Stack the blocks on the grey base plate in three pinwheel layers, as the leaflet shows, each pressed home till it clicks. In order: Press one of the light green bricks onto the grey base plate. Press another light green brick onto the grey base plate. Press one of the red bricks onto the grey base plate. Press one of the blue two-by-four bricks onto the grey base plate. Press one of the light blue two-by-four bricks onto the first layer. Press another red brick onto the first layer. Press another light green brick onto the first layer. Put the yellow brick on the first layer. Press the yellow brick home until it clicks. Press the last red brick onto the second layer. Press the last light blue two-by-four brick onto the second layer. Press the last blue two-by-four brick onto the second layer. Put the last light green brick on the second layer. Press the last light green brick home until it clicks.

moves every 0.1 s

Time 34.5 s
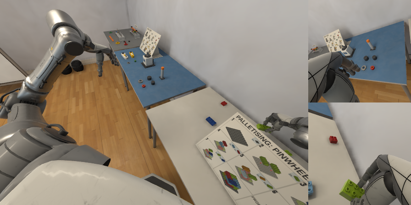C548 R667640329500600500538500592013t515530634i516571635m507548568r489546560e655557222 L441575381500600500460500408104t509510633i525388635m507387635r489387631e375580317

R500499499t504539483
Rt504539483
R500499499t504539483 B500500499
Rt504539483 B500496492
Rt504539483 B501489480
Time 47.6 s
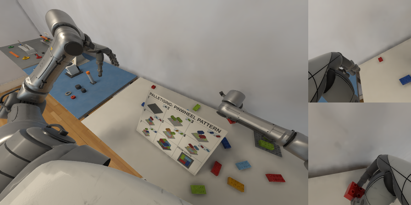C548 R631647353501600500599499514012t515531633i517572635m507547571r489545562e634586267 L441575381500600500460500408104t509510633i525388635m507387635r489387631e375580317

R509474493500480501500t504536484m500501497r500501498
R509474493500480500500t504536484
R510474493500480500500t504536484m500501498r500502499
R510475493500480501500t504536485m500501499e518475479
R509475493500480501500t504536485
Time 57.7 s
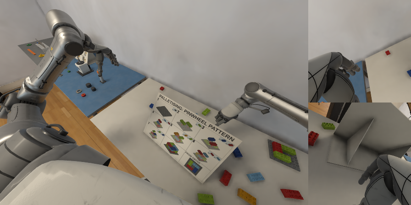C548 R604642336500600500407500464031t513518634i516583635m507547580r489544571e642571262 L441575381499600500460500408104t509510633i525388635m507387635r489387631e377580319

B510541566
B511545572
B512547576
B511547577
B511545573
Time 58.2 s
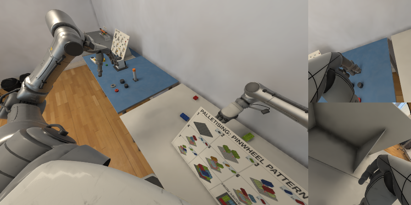C548 R604642335500600500407500464031t513518634i516583635m507547580r489544571e644571259 L441576380500600500460500408104t509510633i525388635m507387635r489387631e379580318

B510540565
B509534556
B506526543
B504517528
B502508513
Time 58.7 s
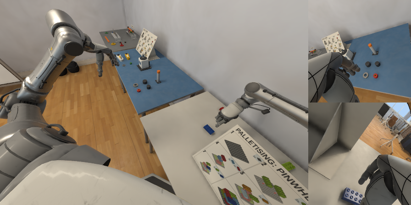C548 R605641335501600500407501464031t513518634i516583635m507547580r489544571e643571263 L442576380500600500460500408104t509510633i525388635m507387635r489387631e377580316

hold
hold
hold
hold
hold
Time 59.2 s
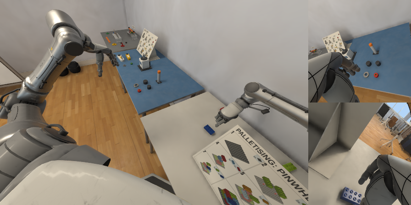C548 R604641336501600500407501464031t513518634i516583635m507547580r489544571e641571265 L441575381500600500460500408104t509510633i525388635m507387635r489387631e375580317

hold
hold
R495505501500497500500
R488512504500494500500
R479521508500490500500
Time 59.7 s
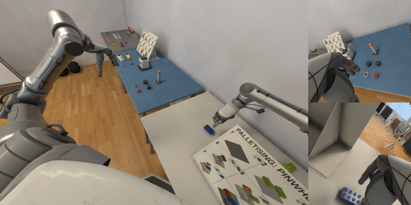C548 R602644337500600500408500460031t513518634i516583635m507547580r489544571e639573268 L441575381500600500460500408104t509510633i525388635m507387635r489387631e375580317

R476525510500488500500
R480522508500490500500
R487514504500494500500
R495506500
R499502498501499500500
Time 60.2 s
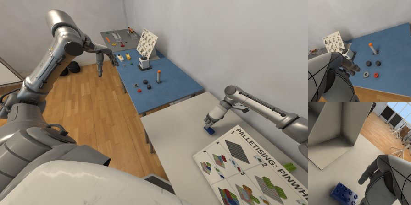C548 R594653340500600500415500448031t513518634i516583635m507547580r489544571e631579276 L441575380500600500460500408104t509510633i525388635m507387635r489387631e375580316

hold
hold
R501504499500501500500t500501500i500498500
R501509499500502500500i500499500
R501514498500502500500t501511499i501490499m500500499r500500499
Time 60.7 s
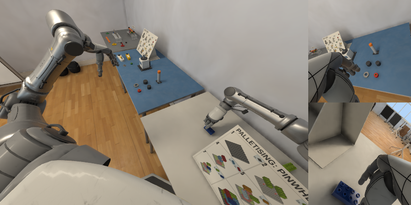C548 R594656340500600500414500449030t513519634i516582635m507547580r489544571e631580275 L441575381500600500460500408104t509510633i525388635m507387635r489387631e375580317

R501515498t500501500i500499500m500500501r500500501
R501513498t500502500i500498500
R501509499t500498500i500502500r500500501
R500505499
hold
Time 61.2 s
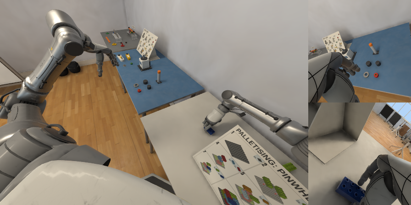C548 R594661340500600500414500450025t514522634i517579635m507547581r489544572e629584275 L441575381500600500460500408104t509510633i525388635m507387635r489387631e375580317

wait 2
Rt501503500i500498500
Rt501507500i500495500
Rt502510500i500491500
Rt502510500i500490500
Ri500493501
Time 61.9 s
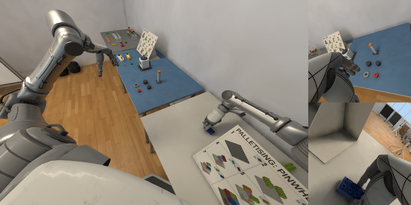C548 R594661340500600500414500450015t515529634i516574636m507547581r489544572e629584275 L441575381500600500460500408104t509510633i525388635m507387635r489387631e375580317

Rt501512497i502488497m500500498r500500498
Rt502526490i504474490m500500496r500500497
Rt504537483i506464482r500500497
R501494498500501500500t504536484i506465484m500500496r500500497e501495501
R502485496500502500500t504539483i506463483m500500497r500500497e506490498
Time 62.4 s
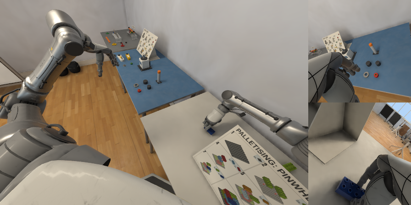C548 R594661340500600500413500450013t515531634i517572635m507547576r489544568e629583275 L441575381500600500460500408104t509510633i525388635m507387635r489387631e375580316

R509475491500504500500t505538484m500500497r500500497e515484488
R517466483500509500500t504539484m500500497r500500497
R525461476500513501500t504539483m500500497r500501497
R530462471500515501500t505539483m500500497r500501497
R534471467500517501500t505539483m500500497r500501497
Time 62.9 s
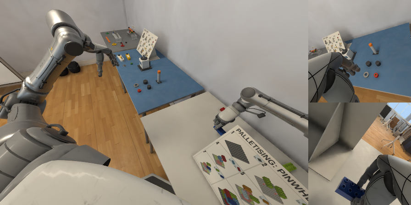C548 R603645331501600500406501465013t515531634i517571635m507547572r489545563e642573261 L441575381500600500460500408104t509510633i525388635m507387635r489387631e375580317

R538483463500518501500t505539483m500500497
R541493461500518501500t505539483m500501498r500501498e522483449
R542498460499517501500t505539483m500501498
R541500459499517500500t505539483m500501499r500502499
R541500459500518500500t505539483
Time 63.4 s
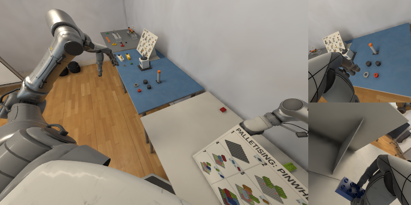C548 R623640312500600500400500496013t515531634i517571635m507548568r489546560e653564234 L441575381500600500460500408104t509510633i525388635m507387635r489387631e375580317

R541499459500518500500t505539483
R541499459499517501500t505539483
R538499463500515500500t505539483
R531500470500513500500t505539483e500485471
R519500480500509500500t505539483e500487484
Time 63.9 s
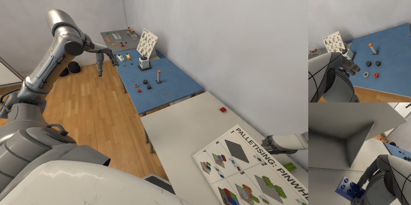C548 R643640294500600500403500524013t515531634i517571635m507548568r489547560e655556212 L441575381500600500460500408104t509510633i525388635m507387635r489387631e375580317

R508500491t505539483e500494495
Rt505539483e500501500
Rt505539483
Rt505539483
Rt505539483 B498498500
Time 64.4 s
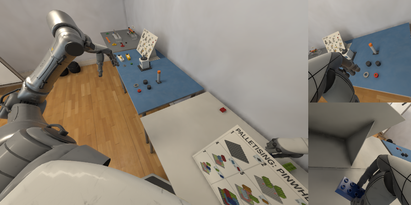C548 R645641292500600500404500528013t515531634i517571635m507548568r489547560e655554211 L441576381500600500460500408104t509510633i525388635m507387635r489387631e375580317

Rt505539483 B494493501
Rt505539483 B487485501
R501499497t505539483 B480476501
Rt505539483 B474468500
Rt505539483 B468461501
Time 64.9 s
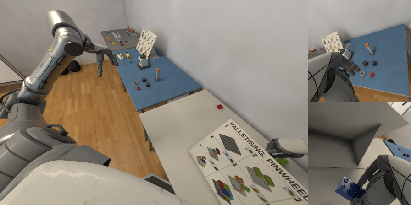C548 R646640291500600500404500528013t515531634i517571635m507548568r489547560e656554209 L442576380500600500460500408104t509510633i525388635m507387635r489387631e376580316

Rt505539483 B463455501
Rt505539483 B459451501
Rt505539483 B456447501
Rt505539483 B455445501
R500499499t505539483 B454444502
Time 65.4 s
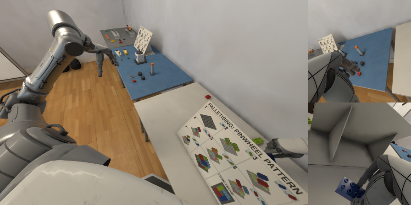C548 R645640291500600500404500528013t515531634i517571635m507548568r489547560e656554210 L441576381500600500460500408104t509510633i525388635m507387635r489387631e375580317

Rt505539483 B455446501
Rt505539483 B457448501
Rt505539483 B460452501
Rt505539483 B464456501
Rt505539483 B469462501
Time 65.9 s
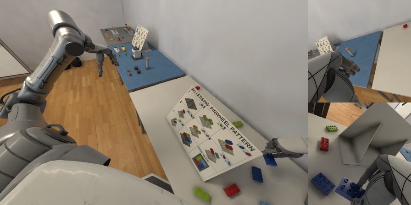C548 R645641292500600500404500528013t515531634i517571635m507548568r489547560e656554209 L441575381500600500460500408104t509510633i525388635m507387635r489387631e376580315

Rt505539483 B475469501
Rt505539483 B481478501
Rt505539483 B488486500
Rt505539483
Rt505539483
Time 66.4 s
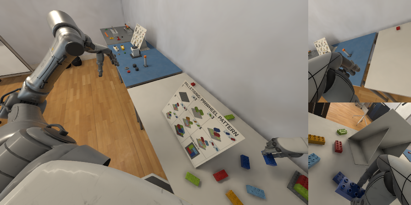C548 R645641292500600500404500528013t515531634i517571635m507548568r489547560e655555212 L441575382500600500460500408104t509510633i525388635m507387635r489387631e375580318

Rt505539483
Rt505539483
Rt505539483
Rt505539483
Rt505539483
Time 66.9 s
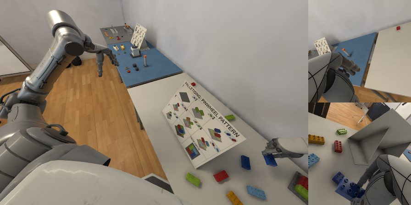C548 R645640292500600500404500528013t515531634i517571635m507548568r489547560e655554211 L441575381500600500460500408104t509510633i525388635m507387635r489387631e375580317

Rt505539483
Rt505539483
Rt505539483
Rt505539483
R506499494500503500500t505539483
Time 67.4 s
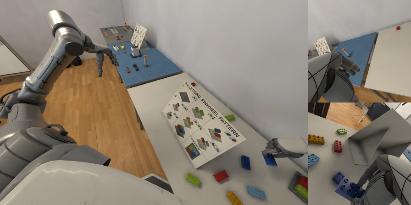C548 R645640292500600500404500528013t515531634i517571635m507548568r489547560e655554211 L441575381500600500460500408104t509510633i525388635m507387635r489387631e375580317

R515499486500506500500t505539483
R527499476500511500500t505539483
R537499468500515500500t505539483
R542499463500518500500t505539483
R544500462500519500500t505539483
